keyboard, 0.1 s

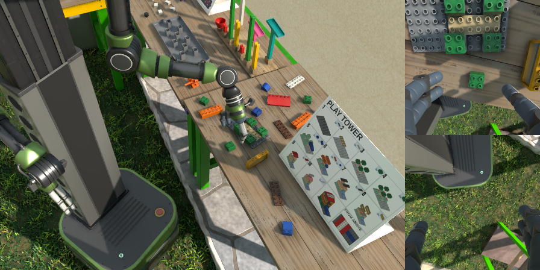R -486 1096 605, 0 100 0, 80 0 -60, 126, tips 0 -75 146, 12 74 147, -12 74 147. L 117 1099 885, 0 100 1, 53 1 -85, 85, tips 0 52 145, 12 -50 146, -12 -50 146. Base. Camera 1942, 0 79 62, 100 0 0

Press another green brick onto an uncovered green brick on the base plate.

L> a2 f2 s3
